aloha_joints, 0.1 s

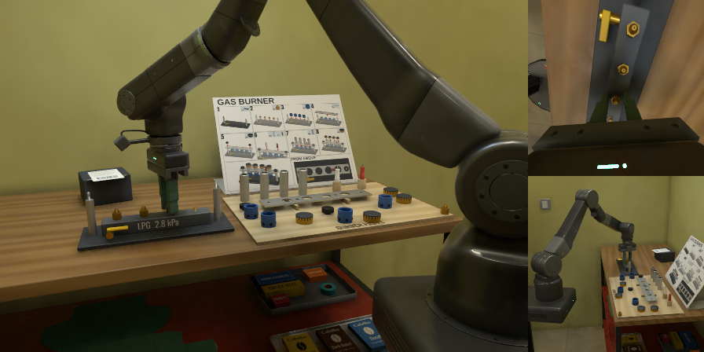R joints -60 53 65 0 62 -62, 424 492 58, 0 0 -100, 85 52 0, 27. Torso joints 435. Base. Camera -409 337 325, 97 -6 -24, -6 -100 -1
[-1.040, 0.921, 1.137, 0.002, 1.081, -1.082, 0.25, 0.435, 0.000, 0.000, 0.000]

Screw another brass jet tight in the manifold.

[-1.040, 0.922, 1.135, 0.002, 1.084, -1.536, 0.25, 0.435, 0.000, 0.000, 0.000]
